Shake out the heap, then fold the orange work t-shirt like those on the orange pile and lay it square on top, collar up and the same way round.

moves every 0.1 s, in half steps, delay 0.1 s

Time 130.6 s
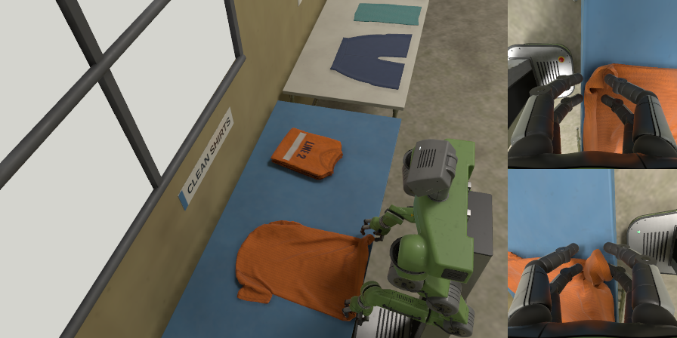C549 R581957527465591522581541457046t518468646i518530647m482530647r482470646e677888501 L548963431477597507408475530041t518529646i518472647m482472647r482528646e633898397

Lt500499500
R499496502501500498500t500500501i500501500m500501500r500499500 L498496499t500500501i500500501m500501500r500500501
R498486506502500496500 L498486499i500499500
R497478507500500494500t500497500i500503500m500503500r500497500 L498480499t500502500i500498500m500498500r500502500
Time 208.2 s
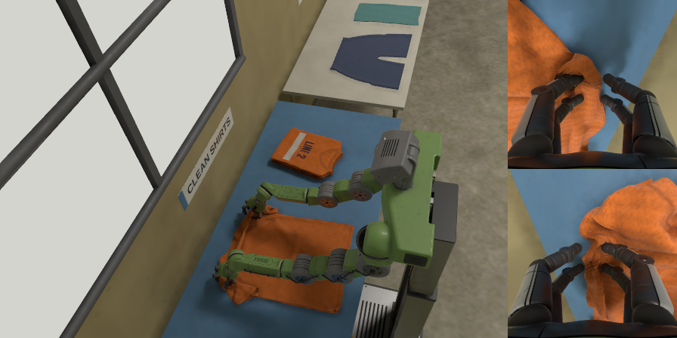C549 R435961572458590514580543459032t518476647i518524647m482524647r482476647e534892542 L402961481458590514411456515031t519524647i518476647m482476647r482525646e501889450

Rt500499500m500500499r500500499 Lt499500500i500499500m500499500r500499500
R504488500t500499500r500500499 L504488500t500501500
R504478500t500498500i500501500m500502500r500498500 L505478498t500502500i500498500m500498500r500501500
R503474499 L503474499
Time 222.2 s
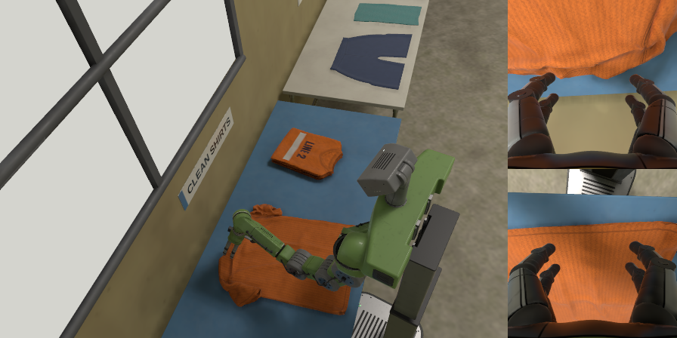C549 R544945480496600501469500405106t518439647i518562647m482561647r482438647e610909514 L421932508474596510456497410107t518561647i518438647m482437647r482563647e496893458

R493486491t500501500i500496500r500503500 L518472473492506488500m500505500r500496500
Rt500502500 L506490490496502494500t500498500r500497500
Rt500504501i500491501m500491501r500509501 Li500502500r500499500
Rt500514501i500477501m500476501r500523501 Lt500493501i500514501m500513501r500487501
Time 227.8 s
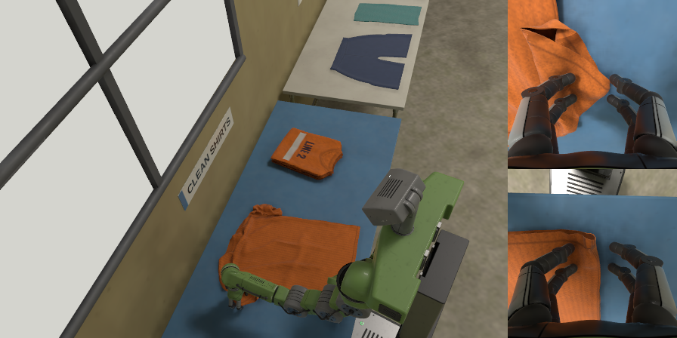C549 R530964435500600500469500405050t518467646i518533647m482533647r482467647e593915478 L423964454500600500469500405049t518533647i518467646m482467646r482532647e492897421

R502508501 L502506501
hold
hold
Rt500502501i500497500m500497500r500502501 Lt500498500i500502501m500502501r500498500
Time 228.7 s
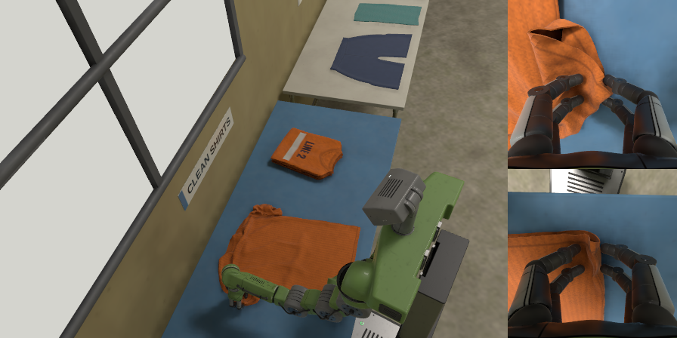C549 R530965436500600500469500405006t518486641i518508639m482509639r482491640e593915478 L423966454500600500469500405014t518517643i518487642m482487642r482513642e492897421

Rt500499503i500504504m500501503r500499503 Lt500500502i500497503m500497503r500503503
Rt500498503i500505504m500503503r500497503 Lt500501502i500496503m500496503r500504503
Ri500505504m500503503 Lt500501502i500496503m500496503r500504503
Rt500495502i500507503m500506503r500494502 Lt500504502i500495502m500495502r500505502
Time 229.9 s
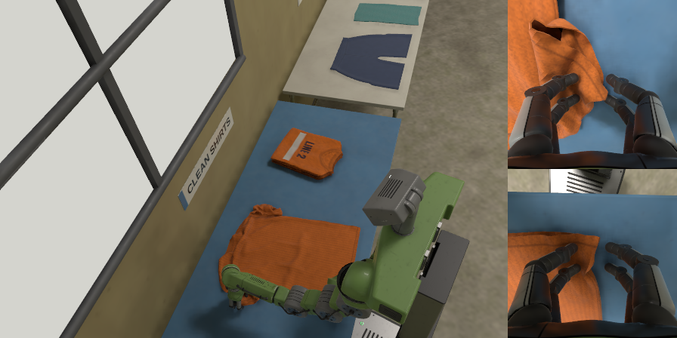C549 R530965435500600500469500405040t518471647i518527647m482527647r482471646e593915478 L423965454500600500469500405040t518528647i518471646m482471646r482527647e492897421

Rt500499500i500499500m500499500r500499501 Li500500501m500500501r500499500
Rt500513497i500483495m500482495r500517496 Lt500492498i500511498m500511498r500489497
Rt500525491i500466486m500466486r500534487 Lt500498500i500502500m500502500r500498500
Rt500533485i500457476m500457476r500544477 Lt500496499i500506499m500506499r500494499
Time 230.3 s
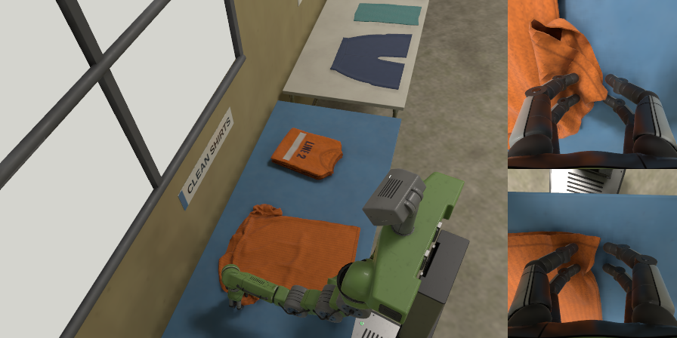C549 R530965436500600500469500405014t518482644i518512642m482512642r482484643e593915478 L423965454500600500469500405031t518523646i518476646m482476646r482521645e492897421

Rt500522491i500473486m500473486r500529486 Lt500502501i500499501m500499501r500503501
Rt500510498i500488497m500486496r500515496
Rt500503501i500496501m500494500r500506500 Lr500503501
Rt500502501i500497501m500496500r500505500 Lr500500501
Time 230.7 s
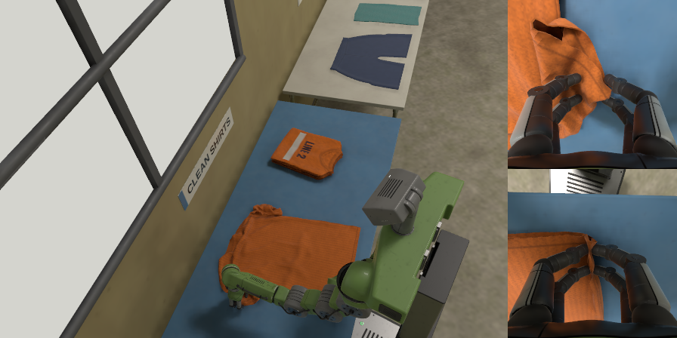C549 R530965435500600500469500405000t519489643i518505641m482507642r482491642e593915478 L423965454500600500469500405033t518525646i518476646m482476646r482524646e492897421

Rt500497501i500505502m500503501r500498501 Lt500490497i500514496m500514496r500485496
Rt500492502i500513504m500512503r500491503 L503502499t500480493i500527490m500527490r500472489
Rt500490502i500516504m500515504r500488503 Lt500499500i500501500m500501500r500498500
Rt500490502i500513503r500489503 Lt500495499i500506499m500506499r500493498
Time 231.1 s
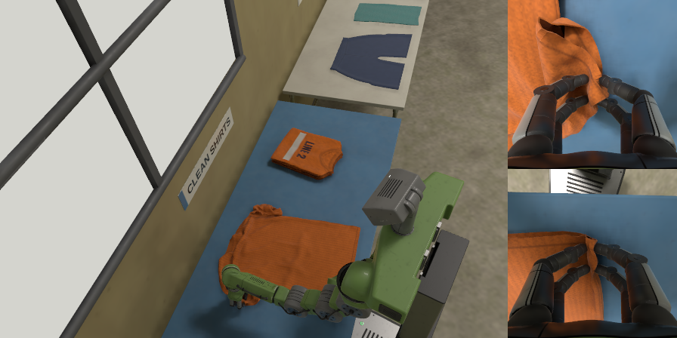C549 R530965435500600500469500405016t519483645i518515645m482516645r482485645e593915478 L423965454500600500469500405003t518512643i518492641m482491642r482508642e492897421

Rt500492503r500491503 Lt500493498i500509497m500511496r500488496
Rt500494502r500493502 Lt500492499i500509498m500509498r500490497
Rt500495502r500494502 Lt500498500i500502500m500503500r500497500
Lt500501502i500499502m500501501r500499501
Rt500497501r500496501 Li500498502m500500501r500500501
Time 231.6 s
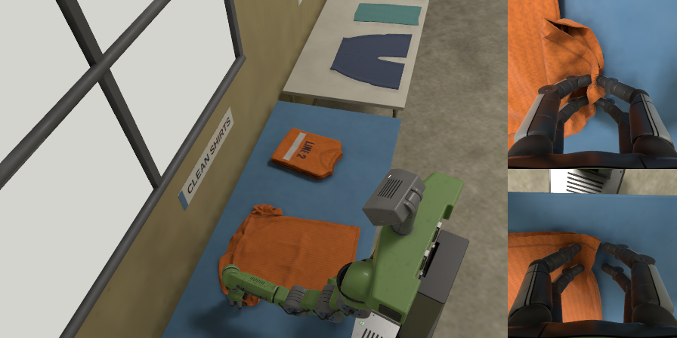C549 R530965435500600500469500405030t519476647i518522646m482522646r482477646e593915478 L423965454500600500469500405004t518511645i518491644m482490644r482508644e492897421

Rr500496501 Lt500501501i500497502m500499501r500501501
Rt500500501i500499500m500499500r500499501 Lt500499500i500500501m500501500r500499500
Rt500505500i500496500m500495500r500504500 Lt500489495i500515493m500515493r500485493
Rt500506500r500505500 Lt500478489i500530482m500530482r500470482
Rt500506499i500496500r500505500 Lt500471482i500538471m500540471r500461470
Rt500506499i500496500m500495500r500505500 Li500538471r500461470
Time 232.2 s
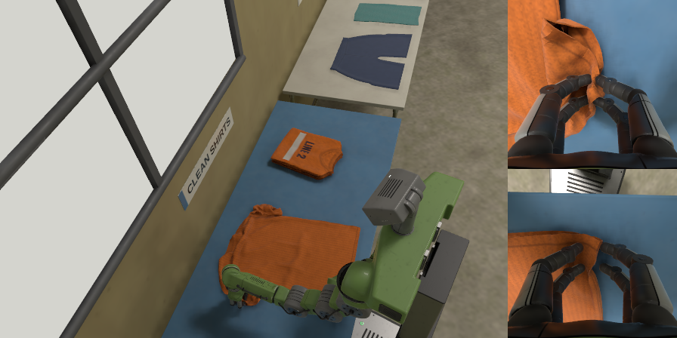C549 R530965436500600500469500405021t519482647i518519646m482518646r482482646e593915478 L423965454500600500469500405000t518508644i518492644m482491644r482506644e492897421

Rt500505500i500496500r500504500 Li500539471m500540471
Ri500496500m500495500r500504500 Lt500472482
Rt500504500i500496500m500495500r500504500
Rt500504500i500496500m500495500
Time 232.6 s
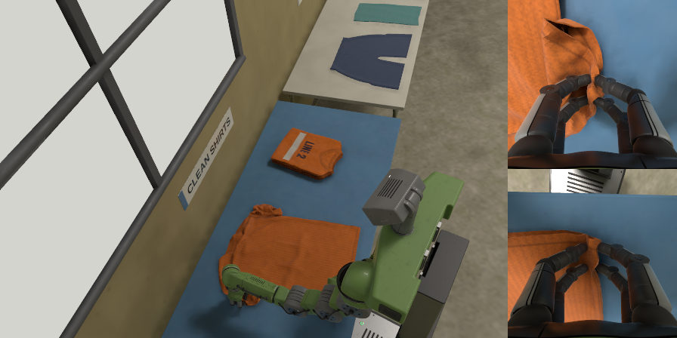C549 R530965436500600500469500405011t519487646i518514646m482513647r482487646e593915478 L423965454500600500469500405000t518508644i518492644m482492644r482506644e492897421

Rt500504500i500496500m500495500r500503500
Rt500504501i500496500m500495500r500503501
Rt500504501i500496500m500495500r500503501
Rt500504501i500495500m500495500r500503501
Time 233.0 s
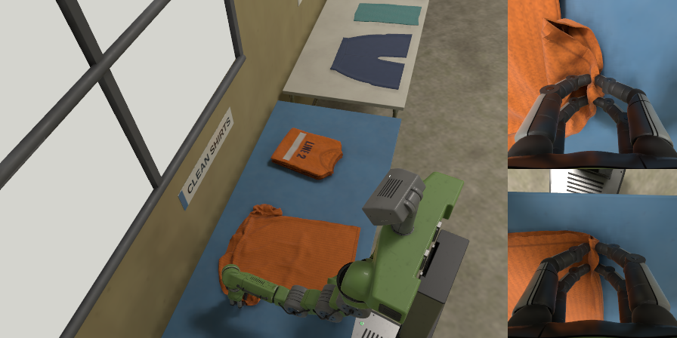C549 R530965436500600500469500405003t519492647i518511647m482508647r482490646e593915478 L423965454500600500469500405000t518508644i518492644m482492644r482506644e492897421

Rt500505500i500495500m500494500r500505500
Rt500500499i500494499m500493499
Rt500500499i500492499m500493499r500506500
Rm500496498r500502499
Ri500492499
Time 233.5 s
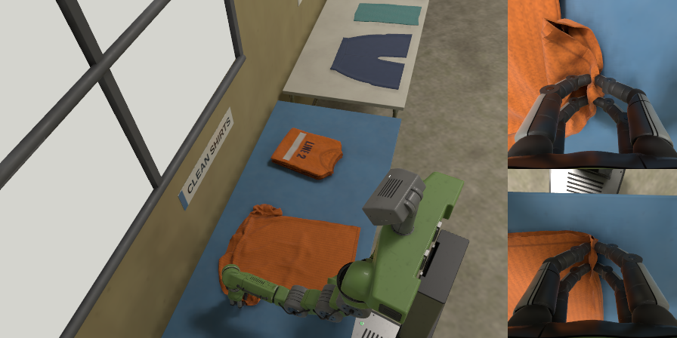C549 R530964435500600500469500405002t519491647i518508648m482507649r482490648e593915478 L423965454500600500469500405000t518508644i518492644m482492644r482506644e492897421

Rt500505497i500492496m500489495r500509496
Rt500519490i500473484m500471483r500527485
Rt500530481i500459468m500457467r500542470
Rt500535476i500453460m500451458r500548462
hold
Rm500452459
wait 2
R504498502 L499486497
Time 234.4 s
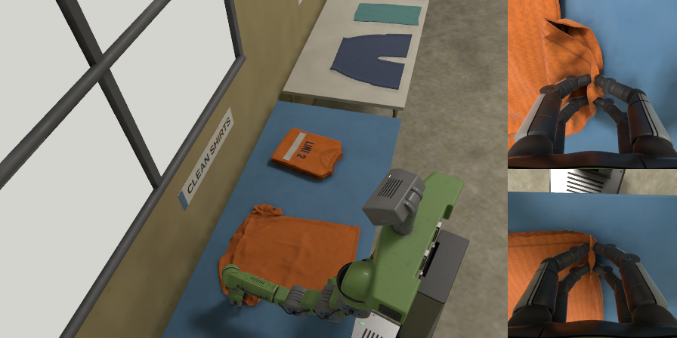C549 R530965435500600500469500405000t519491646i518507647m482506647r482490647e593915478 L423965454500600500469500405000t518508644i518492644m482492644r482506644e492897421

R504492506 L495472496
R506486507 L493464497
R506484507 L494466498
R506486507 L496466498
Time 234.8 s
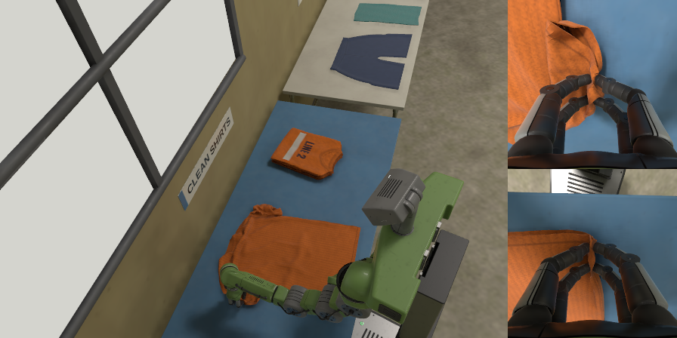C549 R530963437500600500469500405000t519491646i518507647m482506647r482490647e594914479 L421960454500600500469500405000t518508644i518492644m482492644r482506644e491896421

R503484508 L496466498
R504484510 L501468509501500503500
R505486513 L505468519
R508486512 L509470525500500504500
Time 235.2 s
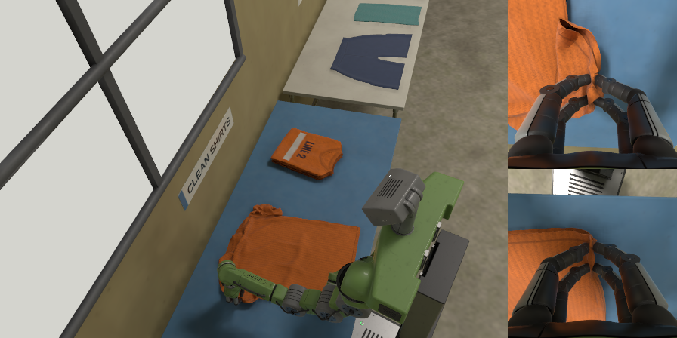C549 R531960439500600499469499405000t519491646i518507647m482506647r482490647e595914479 L421953455499600500469500405000t518508644i518492644m482492644r482506644e491895421

R507484514 L508468527502500505500
R507486514 L509468525502500505500
R505486513 L509468525502500505500
R507486514 L509470525502500505500
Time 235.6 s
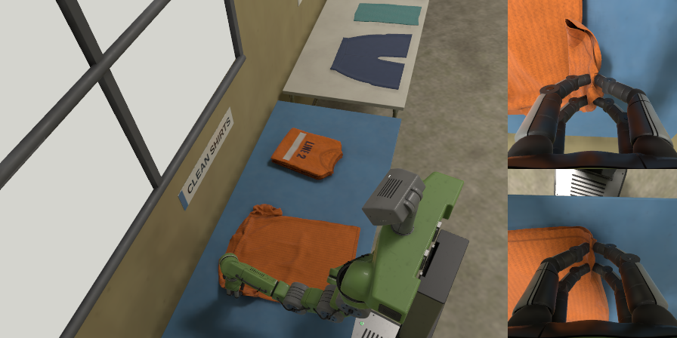C549 R532956441500600499469499405000t519491646i518507647m482506647r482490647e596913480 L422946460495600502469500405000t518508644i518492644m482492644r482506644e493894423

R507486514 L509468525502500505500
R507486514 L508468527502500505500
R507486516 L509470525500500504500
R507488516 L510474528502500505500
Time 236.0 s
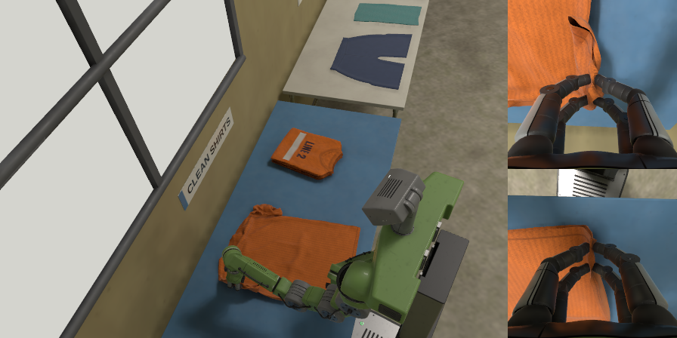C549 R533953445500600499469499405000t519491646i518507647m482506647r482490647e598912481 L423940466491600503469500405000t518508644i518492644m482492644r482506644e494893426

R507492516 L511482531502500505500
R508494516 L513486531502500505500
R508494516 L514486534501500507500
R508494516 L515486532501500507500
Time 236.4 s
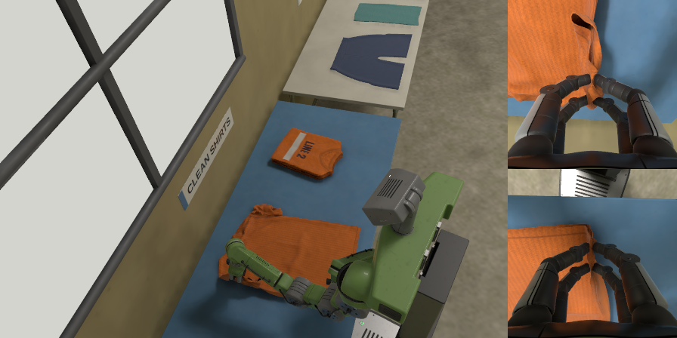C549 R534952448500600499469499405000t519491646i518507647m482506647r482490647e600911482 L425936473487599504469500405000t518508644i518492644m482492644r482506644e496893429

R508494518 L515486532502500505500
R508494518 L513486531502500505500
R507494516 L512486533502500505500
R507494516 L513486531502502505500
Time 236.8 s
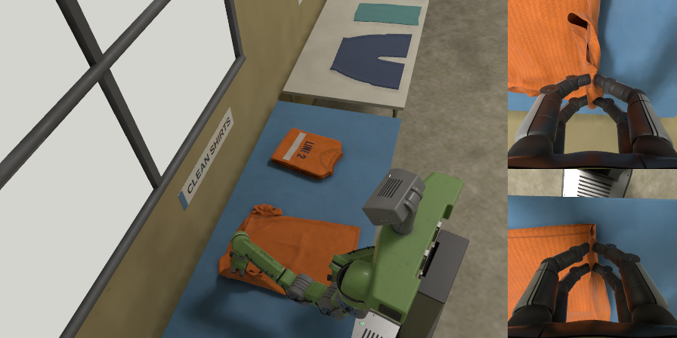C549 R535950452500600499469499405000t519491646i518507647m482506647r482490647e603910483 L428934480483598505469500405000t518508644i518492644m482492644r482506644e497893432

R508494516 L513488531502502505500
R508498516 L513498531502500505500
R508506516 L513508531502500505500
R508510516 L513516531503500503500
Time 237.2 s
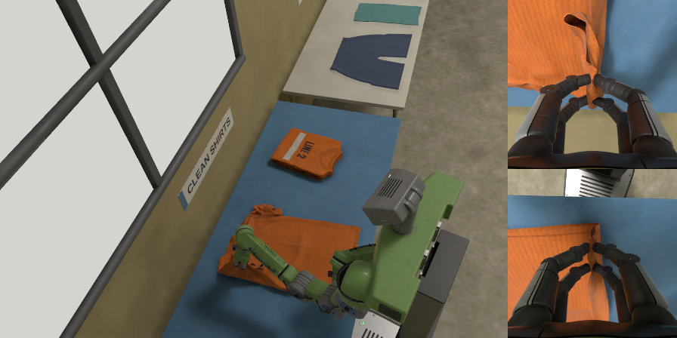C549 R536950456500600499469499405000t519491646i518507647m482506647r482490647e605910484 L430933487479598506469500405000t518508644i518492644m482492644r482506644e499893434

R507508516 L513516531503500503500
R507508516 L513516531502500505500
R507508516 L513516531504500506500
R507508516 L513518531
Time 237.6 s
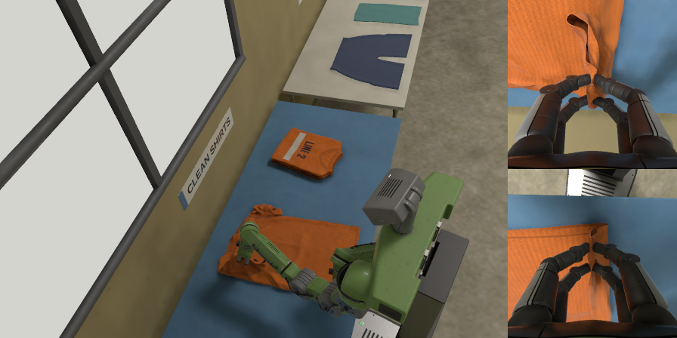C549 R538952460500600499469499405000t519491646i518507647m482506647r482490647e608910484 L432937494476597508469500405000t518508644i518492644m482492644r482506644e501893437

R507508516 L513516531503500503500
R508510516 L513516531502500505500
R508510516 L513516531504500506500
R505508513 L513520527
